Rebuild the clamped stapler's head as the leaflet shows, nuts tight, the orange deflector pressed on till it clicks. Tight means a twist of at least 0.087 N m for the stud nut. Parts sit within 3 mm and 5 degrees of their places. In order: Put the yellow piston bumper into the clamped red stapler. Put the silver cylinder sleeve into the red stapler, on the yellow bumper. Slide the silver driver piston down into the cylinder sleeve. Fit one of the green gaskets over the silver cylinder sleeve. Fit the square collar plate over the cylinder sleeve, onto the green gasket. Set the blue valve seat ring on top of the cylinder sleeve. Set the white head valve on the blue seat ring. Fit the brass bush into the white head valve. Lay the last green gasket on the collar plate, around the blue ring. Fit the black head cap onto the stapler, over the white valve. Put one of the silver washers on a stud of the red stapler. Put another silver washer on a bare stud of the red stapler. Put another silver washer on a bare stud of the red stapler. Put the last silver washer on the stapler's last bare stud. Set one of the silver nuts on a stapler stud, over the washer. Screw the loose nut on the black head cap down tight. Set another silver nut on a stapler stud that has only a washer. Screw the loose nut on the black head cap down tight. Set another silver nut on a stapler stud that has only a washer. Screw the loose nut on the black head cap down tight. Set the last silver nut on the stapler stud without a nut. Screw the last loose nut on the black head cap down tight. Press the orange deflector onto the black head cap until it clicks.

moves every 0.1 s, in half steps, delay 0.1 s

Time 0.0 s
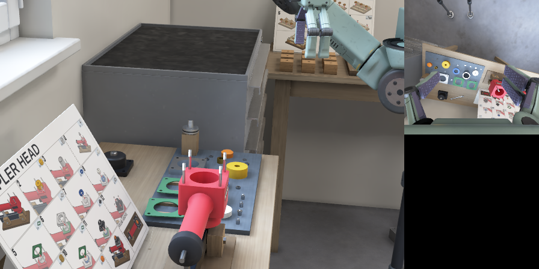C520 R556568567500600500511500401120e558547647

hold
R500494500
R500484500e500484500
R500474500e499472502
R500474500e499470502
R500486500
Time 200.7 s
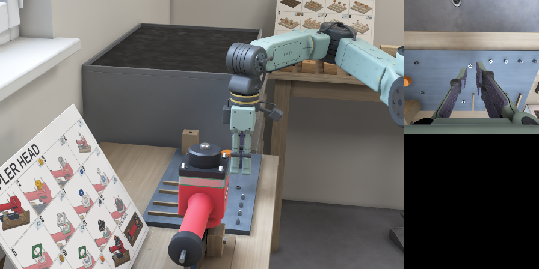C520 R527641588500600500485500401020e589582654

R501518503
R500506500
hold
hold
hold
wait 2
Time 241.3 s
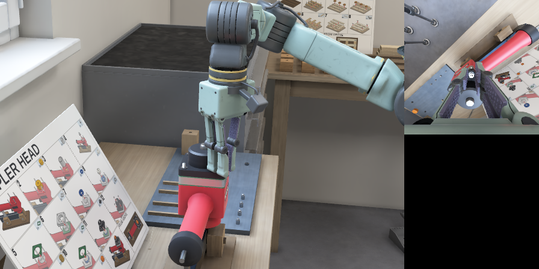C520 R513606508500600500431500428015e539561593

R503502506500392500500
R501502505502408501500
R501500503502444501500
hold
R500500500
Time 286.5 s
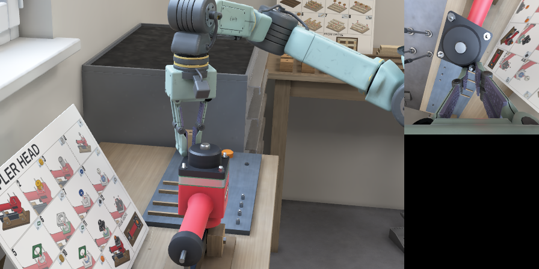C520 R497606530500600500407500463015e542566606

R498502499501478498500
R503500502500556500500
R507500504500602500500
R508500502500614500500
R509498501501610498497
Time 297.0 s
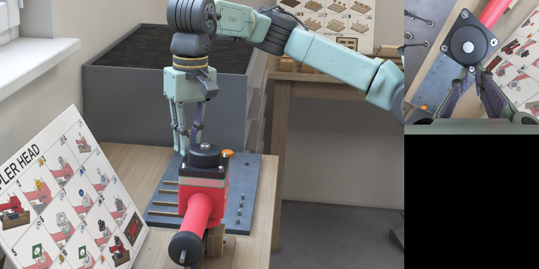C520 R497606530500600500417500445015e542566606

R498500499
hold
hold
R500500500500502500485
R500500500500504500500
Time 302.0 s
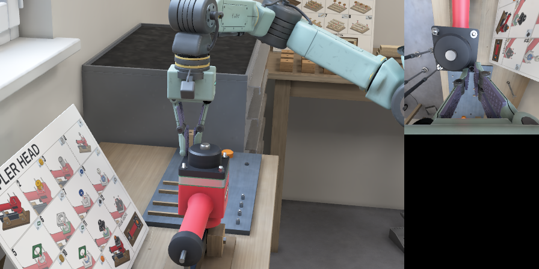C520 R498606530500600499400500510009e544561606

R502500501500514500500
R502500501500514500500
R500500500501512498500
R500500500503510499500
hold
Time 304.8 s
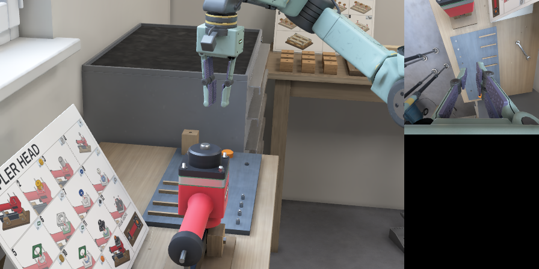C520 R512594569499600500407499537020e567557633

R537568600499518497500
R535572599501518498500
R534574596501518498500
R535576594501518498500
R534578593500516500500
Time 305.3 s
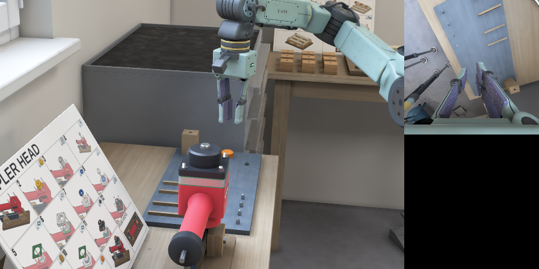C520 R522613594500600500414500552020e587569650

R532580592502514501500
R532584592502514501500
R531588587501512498500
R528580572501506498500
R522574559500504500500
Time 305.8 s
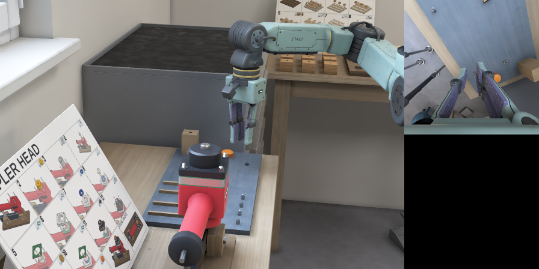C520 R530635617500600499421501562020e608582659

R514554536502502501500
R506536517
R501518505
hold
hold
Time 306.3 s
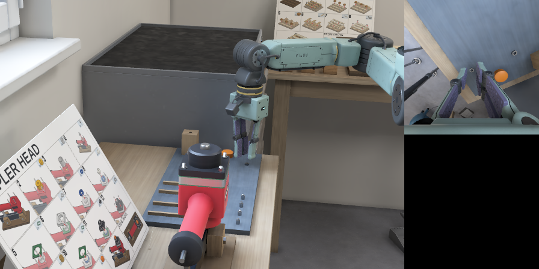C520 R533645624500600500422500562020e616589660

hold
R500500500
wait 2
R500506500500498500500
R500514500500496500500
R500520500500496500500
R500524500500496500500
R500522500
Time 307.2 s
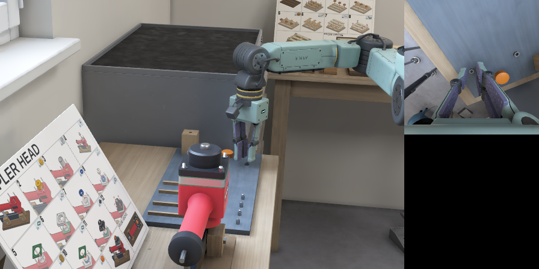C520 R533648624500600500421500561020e616590660

R500516500
R500508500
hold
hold
R500500500500500500481
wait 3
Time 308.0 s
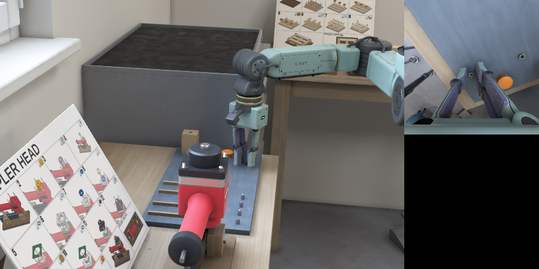C520 R533651624500600500420500560020e616592660

hold
hold
hold
hold
hold
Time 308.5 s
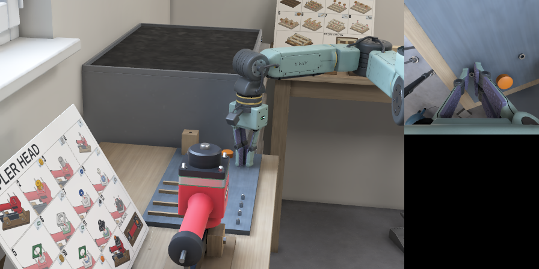C520 R533651624500600500420500560010e616592660

hold
hold
hold
R500488500
R499474497
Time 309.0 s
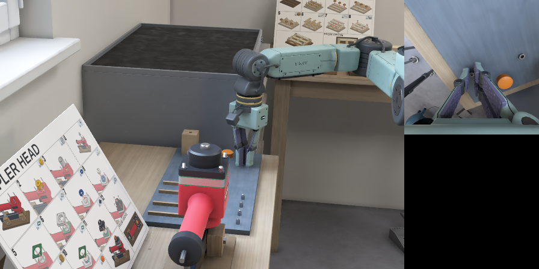C520 R533651624500600500420500560009e616592660

R496446484
R490424466
R480410442500498500500
R473410422
R468418408498498499500
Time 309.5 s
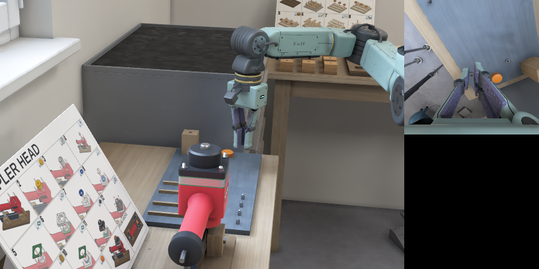C520 R530634615500600501420499559009e610584659

R466420399498496499500
R466426395
R465430392500496500500
R464438391
R464440391498496499500
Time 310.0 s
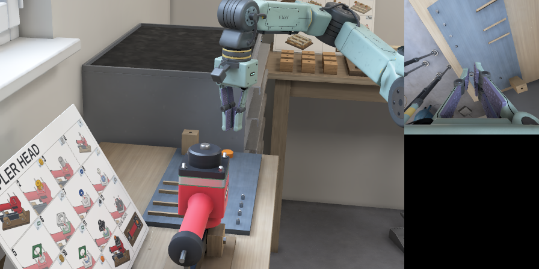C520 R521614589500600501418500557009e588569651

R462442386498496499500
R462444386499496502500
R463448384499496502500
R463454384499496502500
R461460383499496502500
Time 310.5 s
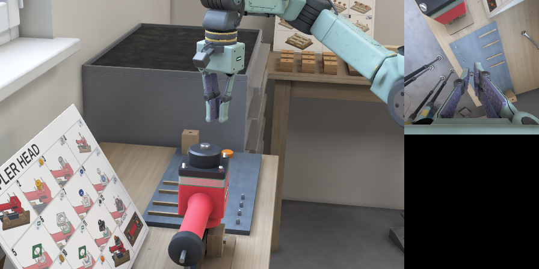C520 R511599559501600500416500554009e565557632

R459462379499496502500
R460468382499496502500
R459476379
R459494379499498502500
R462512386
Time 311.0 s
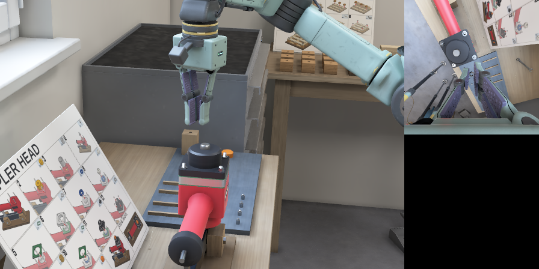C520 R501591528501600500414501552009e548551605

R469538413
R478554441
R487554471
R495540493
R499522502
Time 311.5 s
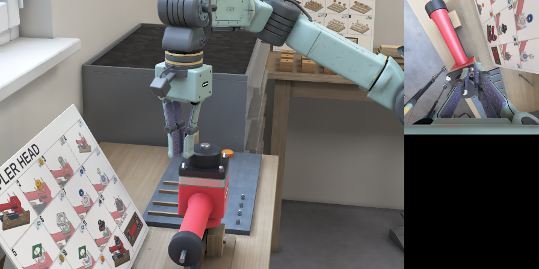C520 R495600511500600500414500551009e540555587

hold
hold
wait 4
R500502500
hold
R499504502
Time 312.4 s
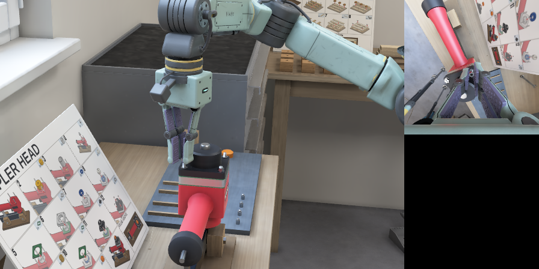C520 R495602511500600500414500551009e539557588

R499506502
R500508500
R500508500
R500508500
R500508500
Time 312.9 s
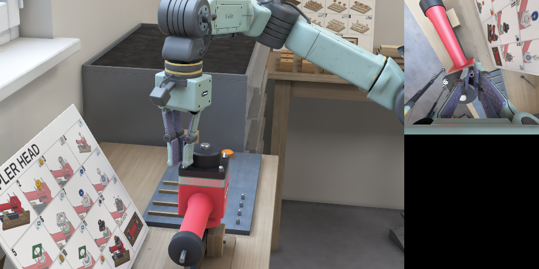C520 R495604511500600500414500551009e539557588

R500506500
hold
hold
R499504502500520500500
R498504503500544500500
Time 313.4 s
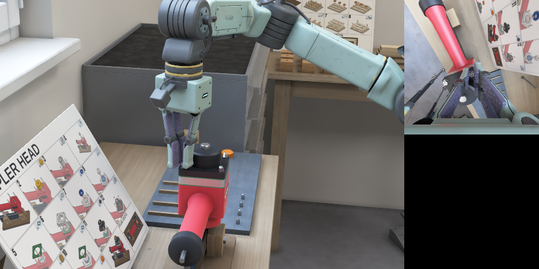C520 R495604511500600500415500552009e539557588

R498504503500560500500e499504502
R498504503500564500500e493514500
R498504503501556498500
R498504503501532498510
R500506500500484500505
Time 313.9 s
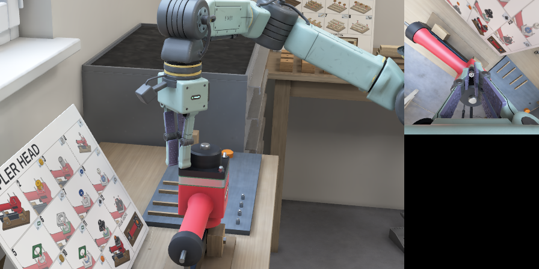C520 R494605511500600500448500586010e539558589

R501504498500434500500
R503502495502402501500
R504502493500394500500
R506502497500396500500
R505500499500412500494
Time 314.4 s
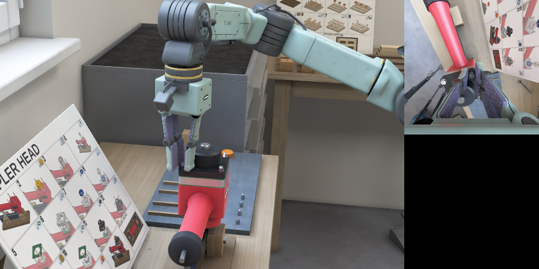C520 R495605510500600500406500535015e537562588

R501500498500480500500
R496500500500556500500
R494500503500602500497
R494500503500616500500
R493500505500614500500
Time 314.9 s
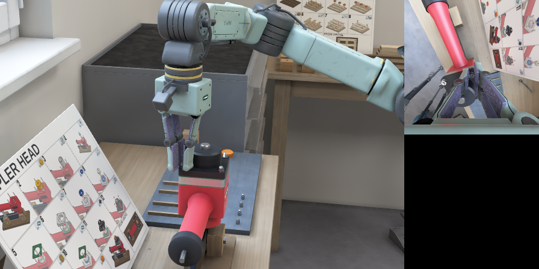C520 R495605511500600500416500554010e537562588

R494500506500596500505
R497500501502522501500
R502500497502442501500
R506500494500398500500
R506500497500388500500
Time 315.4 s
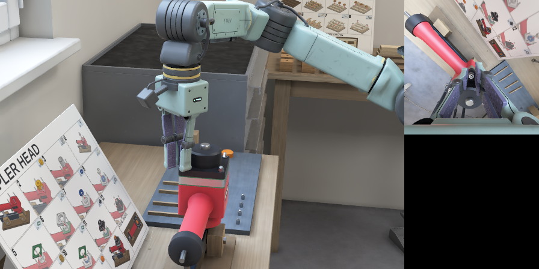C520 R494605511500600500429500571015e538559588

R506502497500388500500
R506500497500406500494
R501500498500478500500
R496500502500556500500
R494500503500602500500
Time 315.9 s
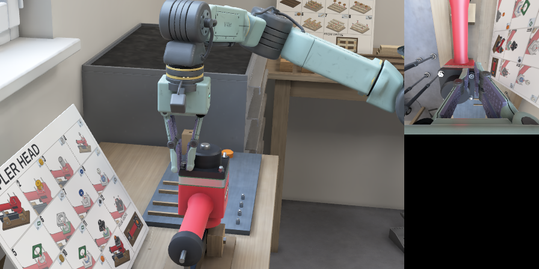C520 R495606510500600500402500519011e537563588

R493500505500614500497
R494500506500612500500
R494500506500594500505
R497500501500522500500
R502500497502444501500
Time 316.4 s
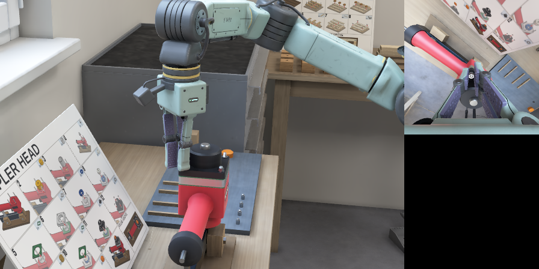C520 R494606511501600500452501588013e539558588

R506500494502398501500
R507500495500386500500
R506500497500386500500
R505500499500406500494
R503500499500478500500
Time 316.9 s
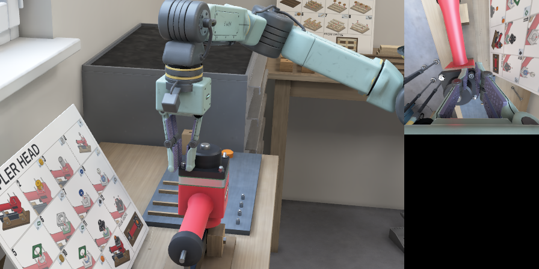C520 R495605510500600500402500519015e537563588

R497500501500556500500
R494500503500600500497
R493500505500614500500
R493500505500612500497
R494500506500594500505
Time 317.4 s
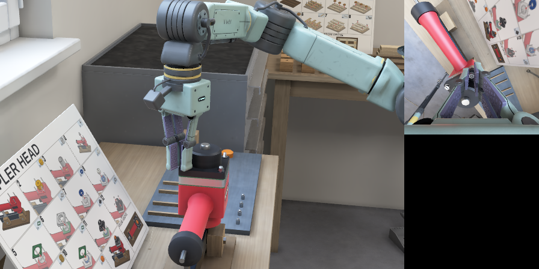C520 R494606511501600500429500570010e538560588

R497500501500522500500
R501500498502444501500
R506500494501398503500
R507500495499386502500
R506500497500388500500
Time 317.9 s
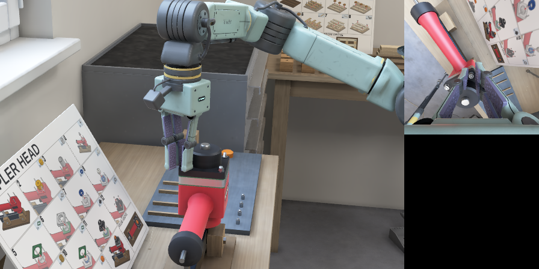C520 R494606511500600500416500555015e538560588

R505500499500406500494
R501500498500480500500
R497500501500556500500
R494500503500600500500
R493500505500612500497
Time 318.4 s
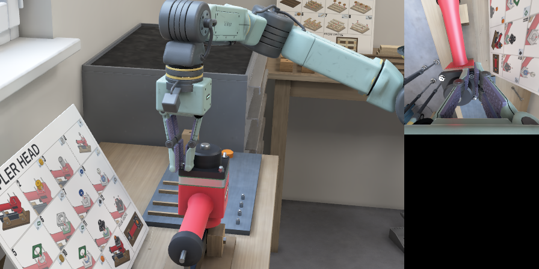C520 R495606510500600500407500537010e537563588

R494500506501610498500
R494500506500594500505
R499500502500524500500
R501498498502444501500
R506500494502400501500
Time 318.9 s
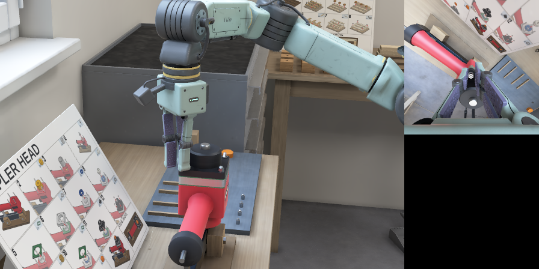C520 R494606511500600500443501582015e539558589

R507500495500388500500
R506500497500390500500
R505500499500406500494
R501500498500478500500
R497500501500554500500
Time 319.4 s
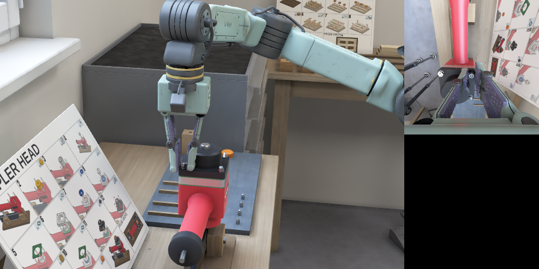C520 R495606510500600500400500509013e537563588

R494500503500600500500
R493500505500614500497
R494500506500614500500
R494500506500596500505
R499500502500520500500
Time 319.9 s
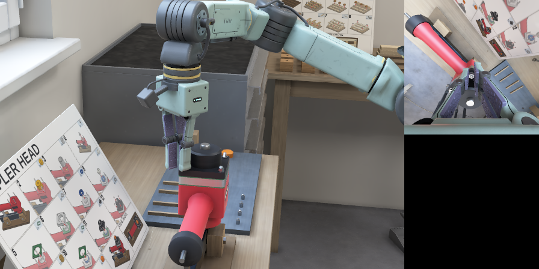C520 R494606511500600500443501582009e538559588

R502500497502444501500
R506500494502400501500
R507500495500388500500
R506500497500388500500
R505500499500400500500
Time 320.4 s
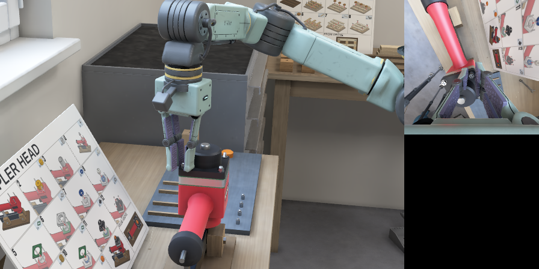C520 R495606510500600500407500537015e537561588

R504500498500434500500
hold
hold
hold
R497500501500542500493
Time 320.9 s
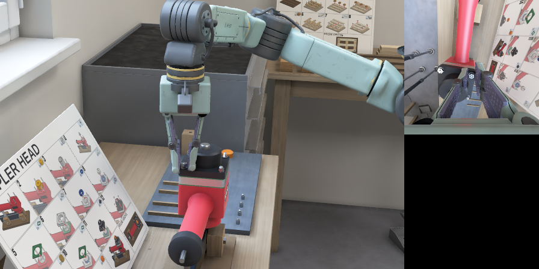C520 R495606510500600500400500499015e537564588

R495500501500584500500
R493498505500610500500
R493498505500612500500
R494498506500612500500
R496498507500594500505
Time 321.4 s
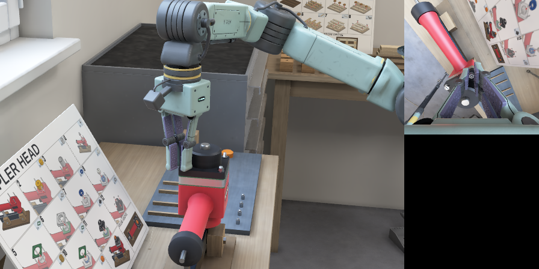C520 R494606511501600500429500570010e538560588

R499498502502524501500
R502498497502444501500
R506500494500398500500
R506502497500388500500
R506502497500388500500
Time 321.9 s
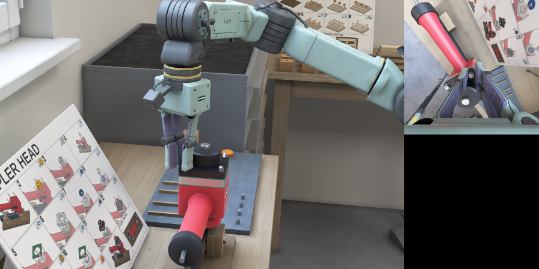C520 R494605511500600500417500555015e538560588

R506500497500404500493
R501500498500476500500
R496500502500554500500
R494500503500602500500
R493500505500614500500
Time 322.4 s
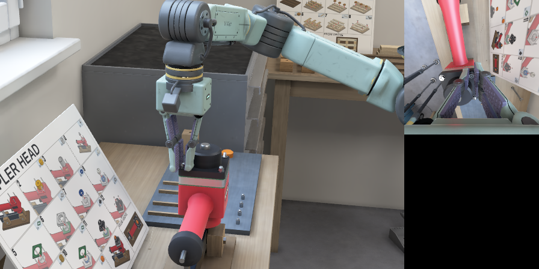C520 R495606510500600500407500537010e537562588

R494500506500610500497
R494498506500594500505
R499498502500522500500
R501498498502444501500
R506500494502398501500
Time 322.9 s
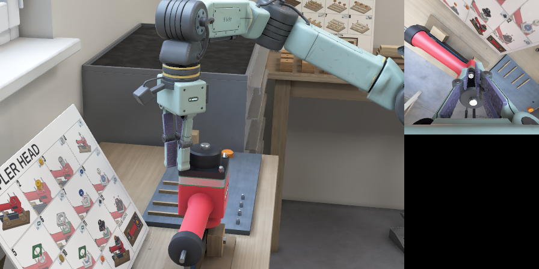C520 R494605511500600500444501583015e539558589

R506500494500384500500
R506502497500386500500
R505502499500406500493
R503500499500480500500
R497500501500556500500
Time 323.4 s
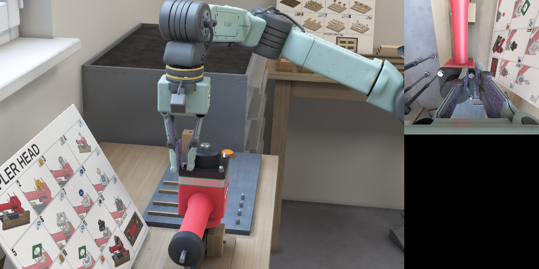C520 R495606510500600500400500508011e537563588

R494498503500602500500
R493498505500612500500
R494498506500612500497e506484501
R494498506500592500505
R499498502500522500500
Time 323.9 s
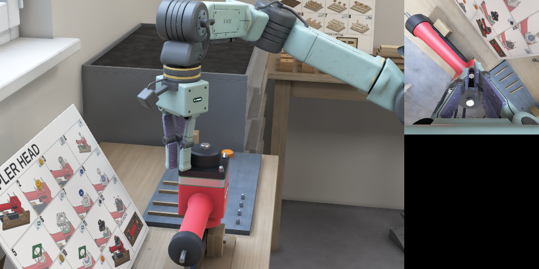C520 R494606511500600500443501582010e538560588

R502498497502446501500
R506500494502400501500
R506502494500386500500
R506500497500390500500
R505500499500406500494
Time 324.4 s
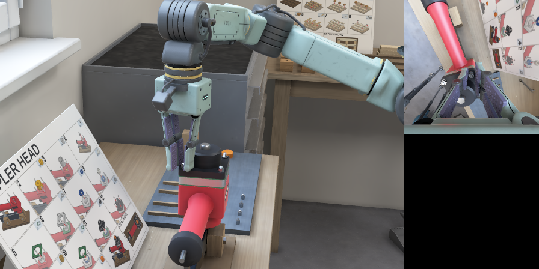C520 R495605510500600500407500537015e537562588

R503500499500478500500
R497500501500556500500
R494500503500602500500
R493500505500614500497
R494500506500612500500
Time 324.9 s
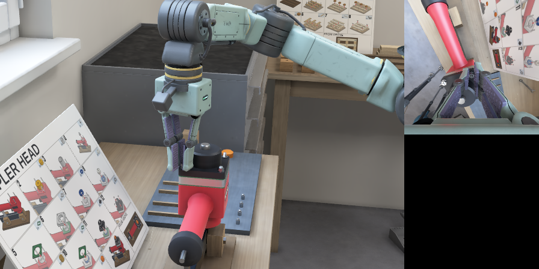C520 R494605511500600500416500555010e537562588

R494500506500592500505
R499500502500522500500
R501500498502444501500
R506500494502400501500
R506500494500388500500
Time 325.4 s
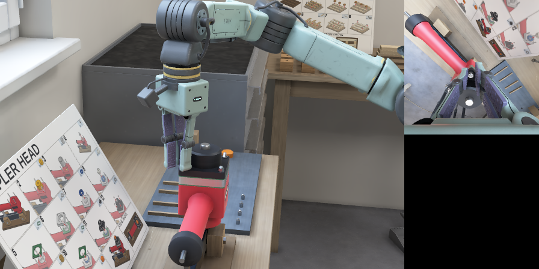C520 R494605511500600500429500571015e538560588

R506500497500388500500
R505500499500406500493
R503500499500478500500
R497500501500556500500
R494500503500602500500
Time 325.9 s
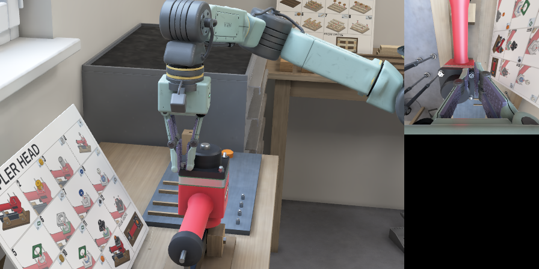C520 R495605510500600500402500518010e537564588

R493500505500614500500
R493500505500610500497
R494500506500592500505
R497500501500522500500
R501500498502446501500
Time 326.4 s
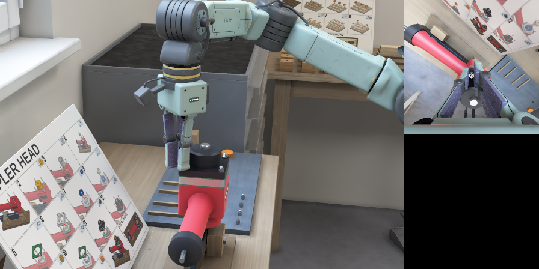C520 R494606511500600499452501588011e539559589

R506500494502398501500
R507500495500386500500
R506500497500388500500
R505500499500406500493
R503500499500478500500
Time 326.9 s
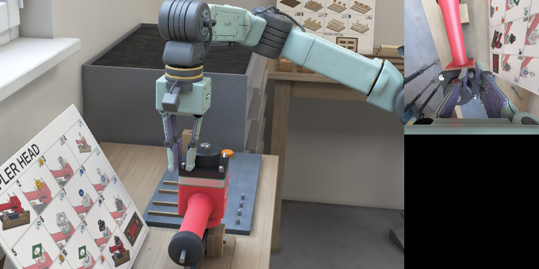C520 R495605510500600500402500519015e537563588

R497500501500556500500
R494500503500602500500
R494500503500612500500
R493500505500610500497
R494500506500594500505
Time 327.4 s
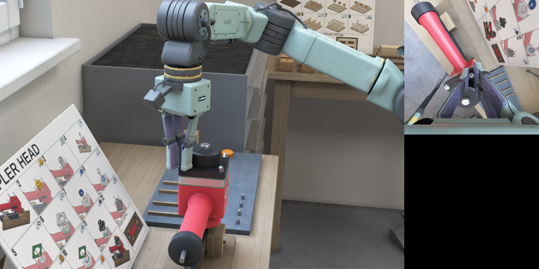C520 R494605511500600500429500571010e538561588

R497500501502522501500
R501500498502446501500
R506500494500398500500
R507500495500386500500
R506500497500388500500
